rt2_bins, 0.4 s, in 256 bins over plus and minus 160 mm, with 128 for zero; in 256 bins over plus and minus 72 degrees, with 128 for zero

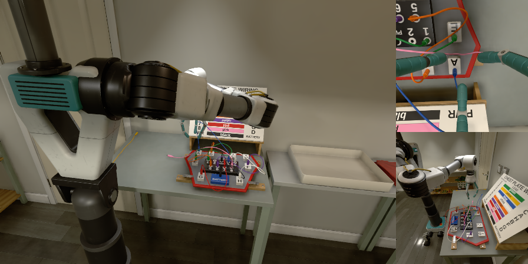R 544 -213 1032, 1 2 -100, 52 85 2, 50, tips 0 -31 199, 27 15 200, -27 16 200. Base. Camera -415 -365 1549, 88 12 -46, 14 -99 2

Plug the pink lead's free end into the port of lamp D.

0 143 173 116 129 129 64 182 128 128 128 128 128 128 128 128 128 128 128 128
